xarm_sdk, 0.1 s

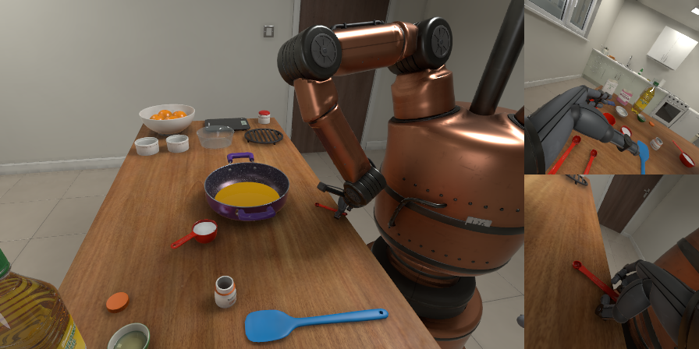R 165 -251 -1, -1 -26 -97, -99 -13 5, 15, tips 14 20 91, 14 59 91, 5 37 62, -8 34 56. L 575 72 210, -5 -98 -18, -100 5 0, 81, tips 13 10 103, 18 -89 104, 3 -89 105, -11 -90 102. Camera 853 -66 501, -73 -48 -49, -56 83 2
right.set_servo_cartesian([164.9, -250.7, -1.1, 177.2, -14.9, -81.7])
right.set_gripper_position(163)
right.move_thumb(14.1, 19.6, 90.7)
right.move_index(14.0, 58.6, 91.4)
right.move_middle(5.2, 36.7, 62.3)
right.move_ring(-8.4, 33.9, 55.6)
left.set_servo_cartesian([575.4, 71.6, 210.0, -178.6, -79.5, -94.2])
left.set_gripper_position(850)
left.move_thumb(12.6, 10.3, 103.3)
left.move_index(17.8, -89.0, 104.3)
left.move_middle(3.3, -89.5, 105.3)
left.move_ring(-10.6, -90.1, 102.1)

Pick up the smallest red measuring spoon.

right.set_servo_cartesian([165.0, -250.6, -1.1, 177.2, -14.9, -81.7])
right.set_gripper_position(111)
right.move_thumb(14.1, 24.6, 90.7)
right.move_index(14.0, 53.6, 91.4)
right.move_middle(4.7, 36.7, 61.7)
right.move_ring(-8.4, 33.9, 54.9)
